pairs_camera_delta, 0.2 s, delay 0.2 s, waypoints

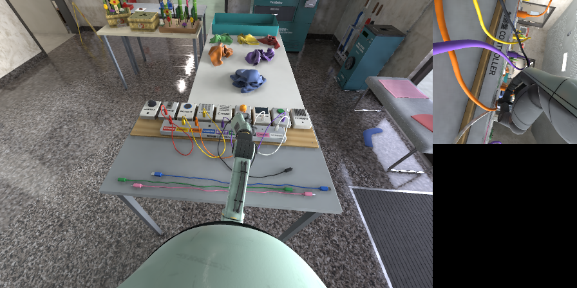R 162 -95 870, 66 -21 72, -64 -67 39, 0, tips 21 42 129, 26 67 132, 8 54 75, -13 52 68. Base. Camera 678, 0 -63 -77

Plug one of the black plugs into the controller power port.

position x=-7 y=+0 z=-9 rotation rx=-0.2 ry=-0.1 rz=+0.2 grip=+1 thumb thumb_x=+3 thumb_y=+13 thumb_z=-6 index index_x=+2 index_y=-14 index_z=-7 middle middle_x=+0 middle_y=+0 middle_z=+1 ring ring_x=+0 ring_y=-1 ring_z=+0 | base forward=+0 left=+0 turn_left=+0.0
